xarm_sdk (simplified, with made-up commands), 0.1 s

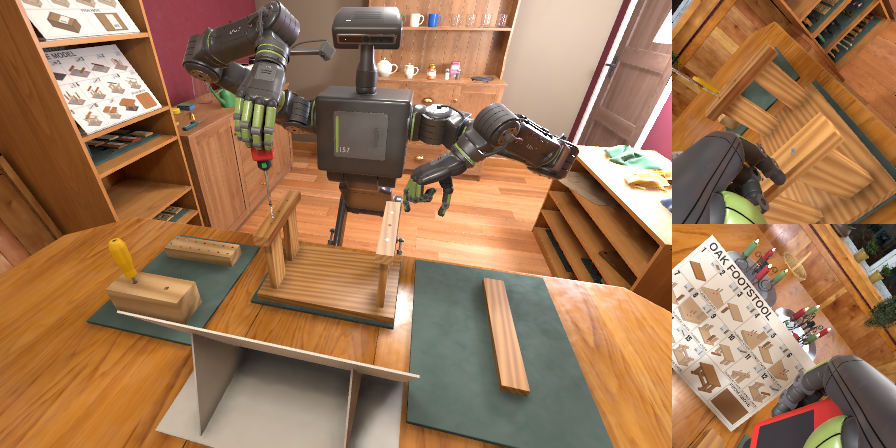R 485 -116 1180, 9 -15 -99, 98 18 6, 35, tips 4 20 123, 22 68 125, 5 72 125, -13 76 121, -28 81 110. L 389 207 1014, 12 0 -99, 0 100 0, 40, tips 15 -9 124, 15 -84 125, 6 -44 74, -10 -40 66, -21 -39 60. Base. Camera 1055 164 1397, -81 -20 -56, -24 97 0
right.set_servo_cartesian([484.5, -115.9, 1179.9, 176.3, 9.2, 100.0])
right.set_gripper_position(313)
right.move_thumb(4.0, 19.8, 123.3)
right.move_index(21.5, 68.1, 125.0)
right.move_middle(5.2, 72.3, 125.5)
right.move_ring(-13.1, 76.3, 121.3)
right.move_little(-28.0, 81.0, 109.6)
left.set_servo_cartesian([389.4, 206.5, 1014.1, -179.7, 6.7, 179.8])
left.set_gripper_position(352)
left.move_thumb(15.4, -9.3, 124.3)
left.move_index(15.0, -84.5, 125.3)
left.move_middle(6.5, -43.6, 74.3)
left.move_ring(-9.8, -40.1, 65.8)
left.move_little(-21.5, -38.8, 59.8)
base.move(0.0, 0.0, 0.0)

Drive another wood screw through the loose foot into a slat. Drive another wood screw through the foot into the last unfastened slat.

right.set_servo_cartesian([484.1, -116.6, 1181.0, 176.1, 9.1, 99.9])
right.set_gripper_position(183)
right.move_thumb(8.1, 51.7, 113.3)
right.move_index(20.0, 53.9, 120.2)
right.move_middle(5.0, 63.0, 122.4)
right.move_ring(-12.6, 73.3, 121.3)
right.move_little(-27.1, 80.1, 109.6)
left.set_servo_cartesian([383.3, 252.2, 995.0, -180.2, 7.0, 179.7])
left.set_gripper_position(350)
left.move_thumb(15.4, -9.4, 124.3)
left.move_index(15.7, -83.8, 125.4)
left.move_middle(6.5, -43.6, 74.4)
left.move_ring(-9.8, -40.0, 65.8)
left.move_little(-21.3, -38.8, 59.8)
